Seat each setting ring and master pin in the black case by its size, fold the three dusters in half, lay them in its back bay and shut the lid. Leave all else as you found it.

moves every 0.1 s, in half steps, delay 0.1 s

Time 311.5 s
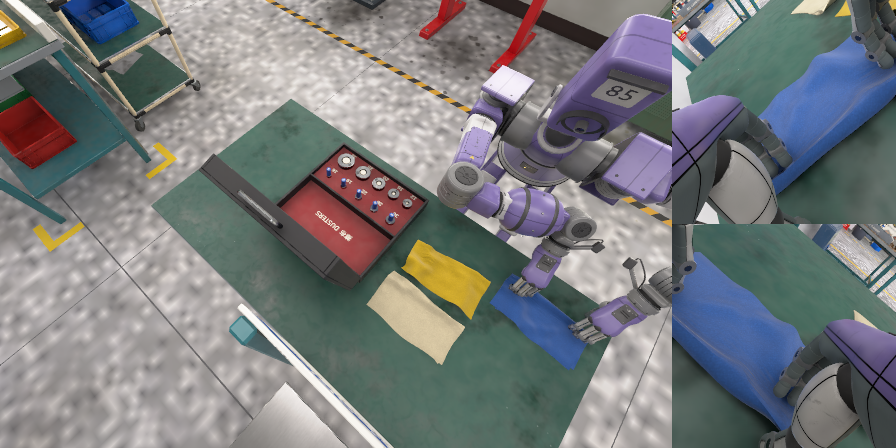C564 R634725314499600498443498418031t514521625i521567626m504567626r487569621e579673365 L666725288498600499583502556046t515486625i521425626m504426625r487427622e754663331

R495504495t501509499i500494500m500494500r500496500 L495504497t500495500i500506500m500505500r500506500
R495504495t501509499i500494500m500495500r500496500 L495504497t500495500i500507500m500505500r500505500
R495502495m500495500r500496500 L495504497t500495500i500507500m500505500r500506500
R495504495t500505500i500494500m500495500r500496500 L495504497t500494500i500507500m500505500r500506500
R495504495t500504500i500494500m500495500r500496500 L495504497t500494500i500508499m500505500r500506500
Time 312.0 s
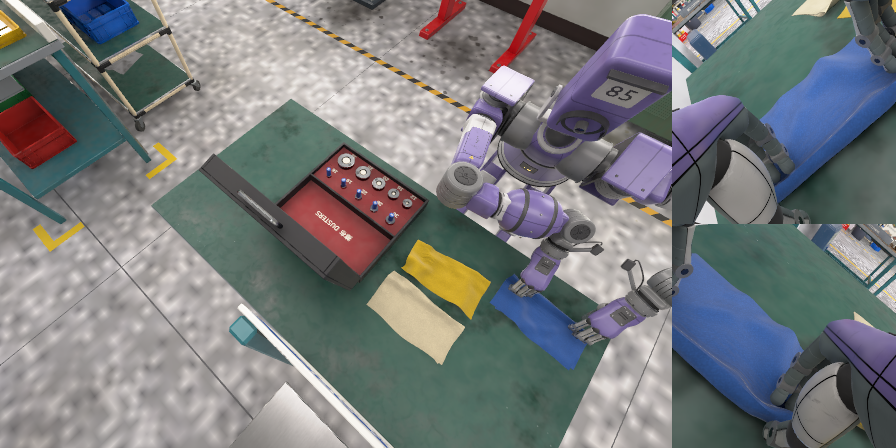C564 R633725313499600498443498418014t515531624i521559626m504560625r487564621e579673365 L664725287498600499583503556033t515480625i521432626m504433625r487434622e754664330

R497502496t500504500i500495500m500495500r500496500 L497504496t500494500i500508499m500505500r500506500
R497504496t500505500i500494500m500495500r500495500 L497504496t500494500i500508499m500505500r500506500
R497504494t500506500i500494499m500495500r500495500 L495504497t500494500i500507500m500505500r500506500
R495504495t500506500i500493499m500495500r500495500 L495504497t499494500i500507500m500505500r500506500
R495504497t500508499m500495500r500495500 L495504497t499494500i500507500m500506500r500506500
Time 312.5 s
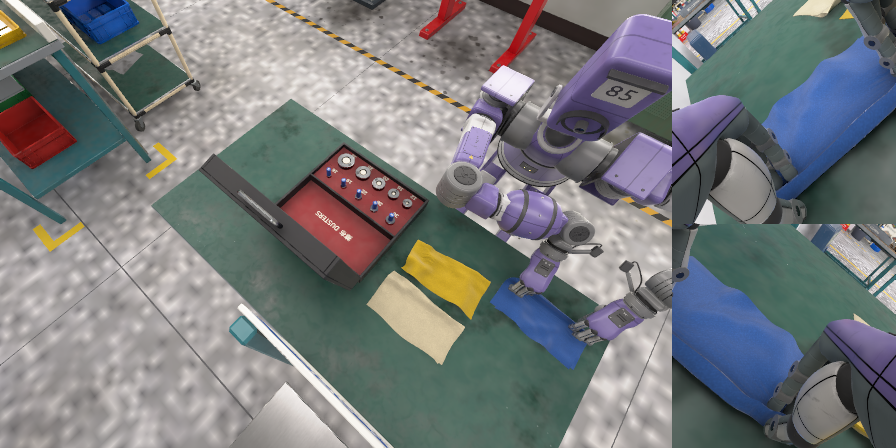C564 R633725312499600498443498418004t515533626i521551626m504553626r487557621e579673365 L663725286498600499583502556016t516472625i521441626m504440626r487444622e753665328

R495504497t500510499m500494500r500495500 L495504497t500494500i500508499m500506500r500506500
Rt500511498r500495500 L497504496t500494500i500508499m500506500r500506500
R498504498t500515496i499495498m500498498r500494500 L498504498t500494499i500508498m500506499
Rt501522493i499491497m500496497 Lt500493499i500507498m500506499
Rt502527490i499488495m501494496 L500504500t500496499i500504499m500504500
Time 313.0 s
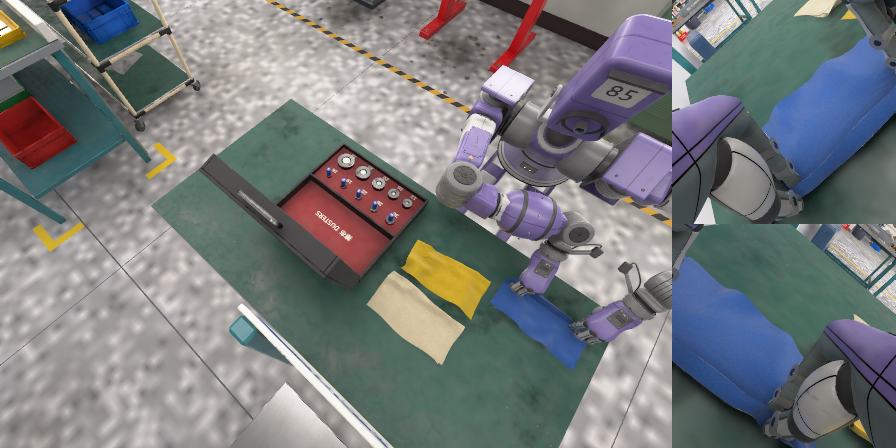C564 R632724311499600498443498418000t515534626i521548625m504549626r487549622e579673365 L662725286498600499583502556002t515466625i521448626m504449625r487452622e752665327

Lt501490497i499506498m500501499
R498502498t501525491 Lt501483494i498511496m501502498
Ri494490496 Lt502478493i498513495m501503498
hold
hold
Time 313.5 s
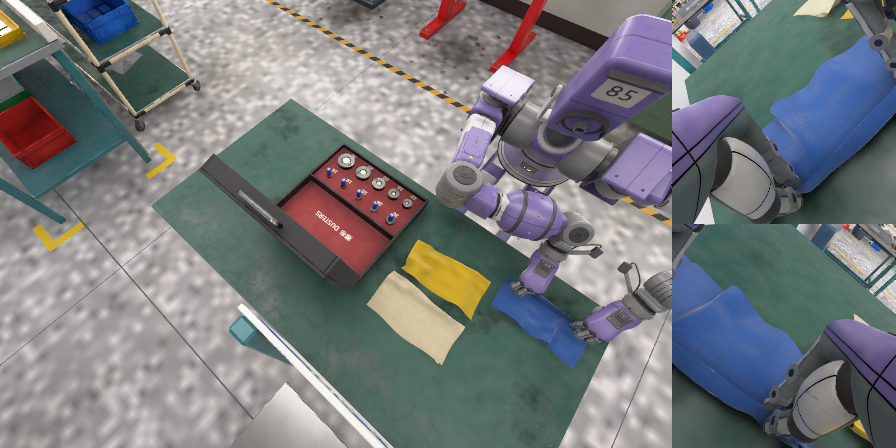C564 R632724311499600498443498418000t515535626i523548625m505549626r487547622e579673365 L662725286498600499583502556000t515463625i521450626m505452624r487453622e752665327

Ri498489495
Lm500504498
Li499513495
R498494500 L500496498
R498484498502502500500 L497486496500500498500
R497474494 L497474494
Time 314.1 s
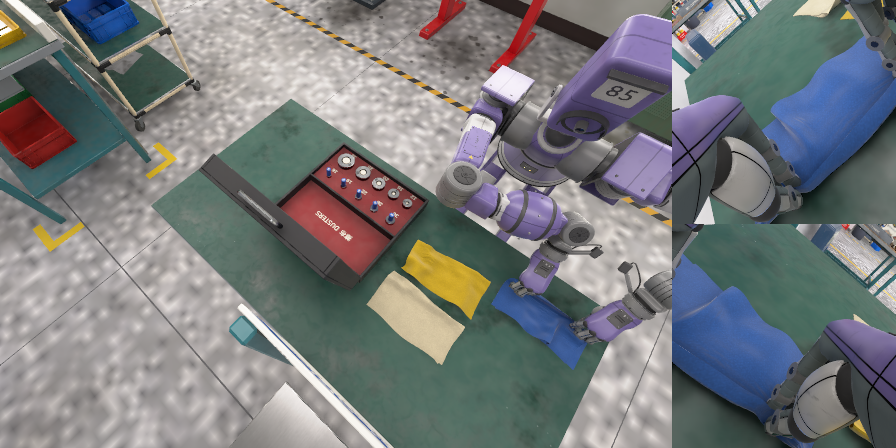C564 R632724311499600498443498418000t515536626i523549625m505549626r487547622e579673365 L662724286498600499583502556000t516463625i521450626m504452625r487453622e752665327

R495468493502500500500 L497466494502500498500
R492462491e497464505 L492462491
R488460488e497452507 L487460486
R485460484e493458509 L485460482500498498500
R485462482500498498500e495474507 L484464480
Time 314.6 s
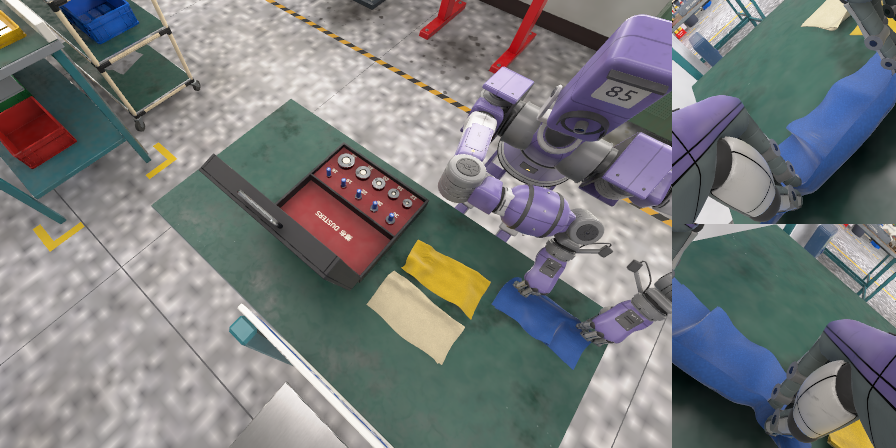C564 R630714309499600500442499418000t515536626i523549625m505549626r487547622e578664367 L660714283500600500583500556000t516463625i521450626m504452625r487453622e749668323

R482464481 L482464479500498500500
R482464481500498500500 L482464479500496500500
R482462481e504454510 L482464481
R482464481500498500500 L484464480500498500500
R482462481500498500500 L482464481500498500500
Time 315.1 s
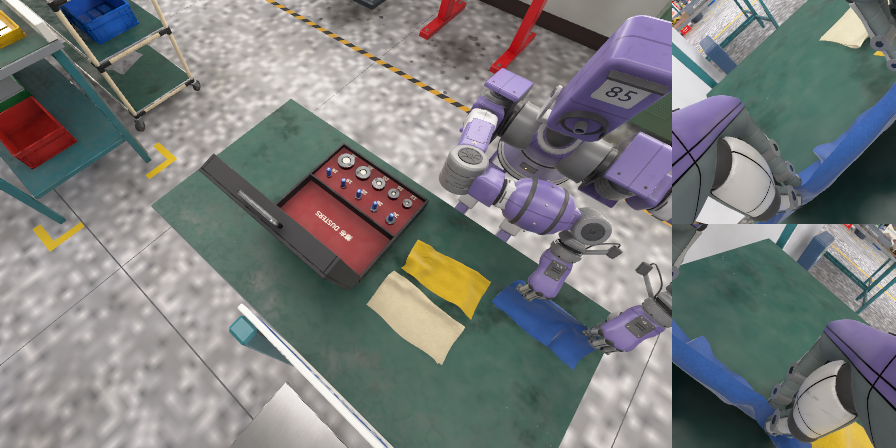C564 R626705304500600500444500417000t515536626i523549625m505549626r487547622e578658368 L655705278500600500581500558000t516463625i521450626m504452625r487453622e745671317

R482464481500498500500 L482464479500498500500
R480464481500498500500 L482464479500496500500
R483464483500496500500e502470510 L482462481
R483464483e506460511 L484464480498496500500
R483462483500496500500e506468509 L485464482
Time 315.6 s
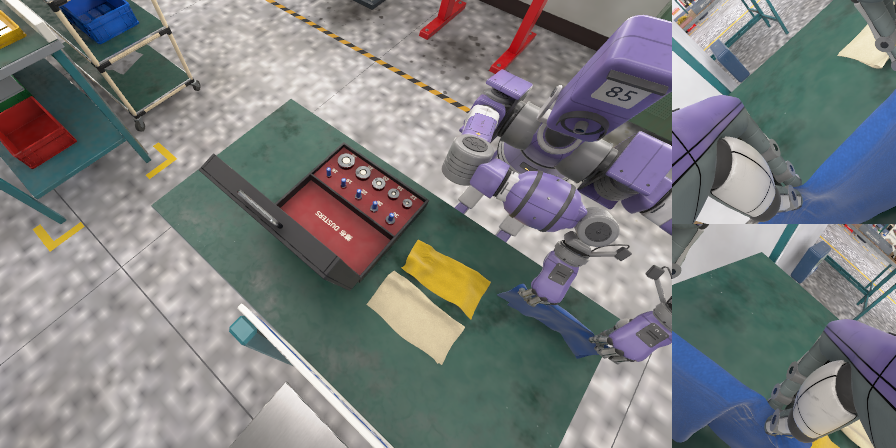C564 R621694298500600500446500416000t515536626i523549625m505549626r487547622e578649371 L650694272500600500580500560000t516463625i521450626m504452625r487453622e734676307

R485468484e503484506 L487468484500496500500
R488472488500498500500 L489472486
R490480492 L492478489
R493484493500498500500 L495484493
L497494496
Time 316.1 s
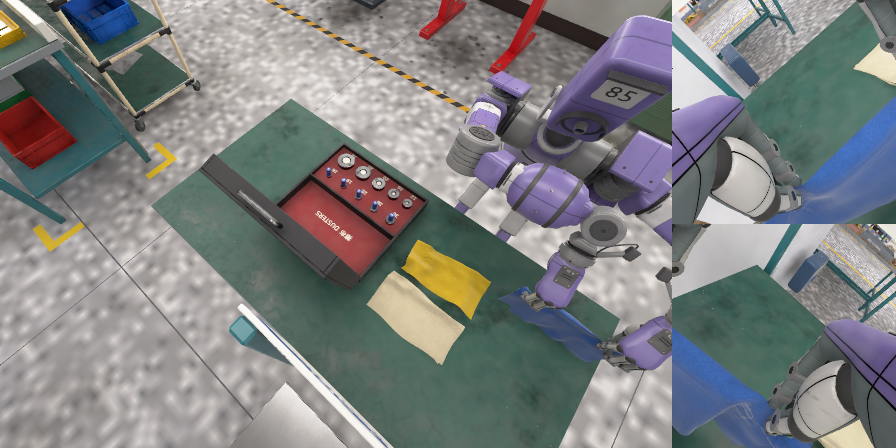C564 R617687295500600500447500415000t515536626i523549625m505549626r487547622e579646372 L647687269500600500578500562000t516463625i521450626m504452625r487453622e728677303

hold
hold
L500500500
hold
hold
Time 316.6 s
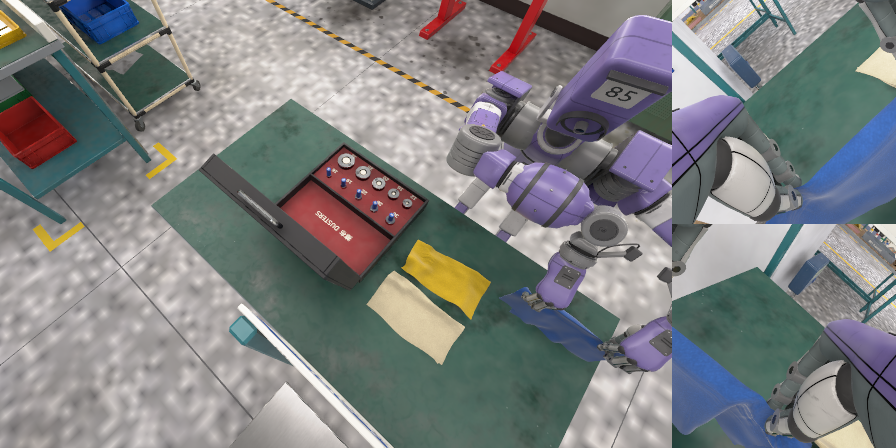C564 R617686294500600500448500414000t515536626i523549625m505549626r487547622e579646372 L647686268500600500578500562000t516463625i521450626m504452625r487453622e727677303

L500500500500498500500
hold
hold
hold
hold
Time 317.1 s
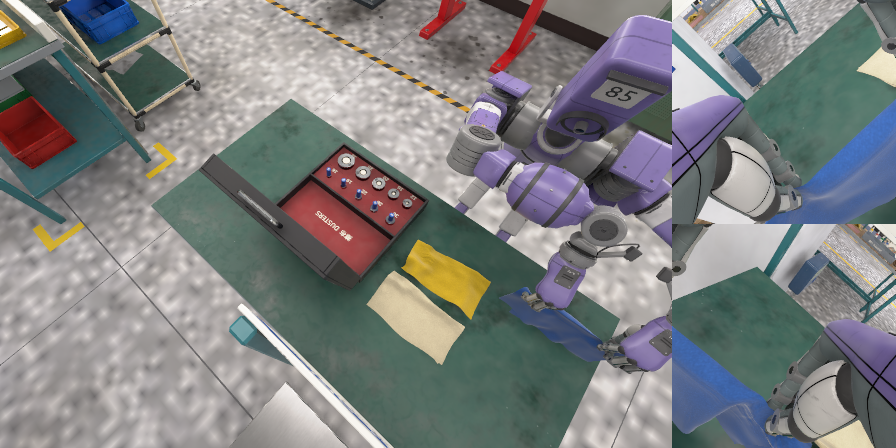C564 R617686294500600500448500415000t515536626i523549625m505549626r487547622e579646372 L647686268500600500578500563000t516463625i521450626m504452625r487453622e727677302

hold
hold
hold
hold
hold
